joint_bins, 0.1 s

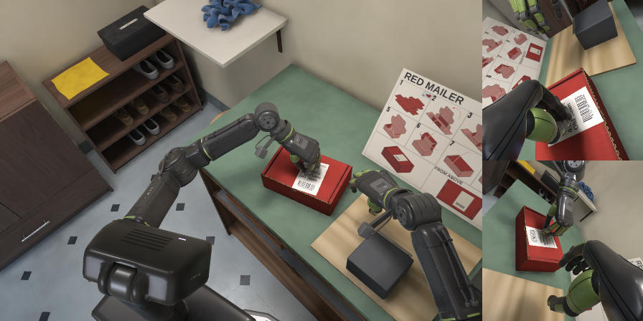R joints 88 60 -74 105 101 -55 -18, 508 -173 174, 19 14 -97, 49 84 22, 52, tips 15 13 124, 21 80 125, 4 80 125, -13 80 122, -27 83 109. L joints 75 20 -58 71 89 -78 -35, 561 23 97, 0 -2 -100, -18 98 -2, 0, tips 13 -42 122, 21 -50 125, 3 -50 126, -13 -51 121, -28 -53 109. Torso joints 314. Base. Camera 16 -304 1025, 41 45 -79, 56 -81 -17

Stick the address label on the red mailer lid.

128 128 128 128 128 128 128 138 128 128 128 128 128 128 128 128 128 128 128 128 128 128 128 127 128 128 128 128 129 127 0 128 128 128 128 128 128 128 128 128 128 128 128 128 128 128 128 128 128 128
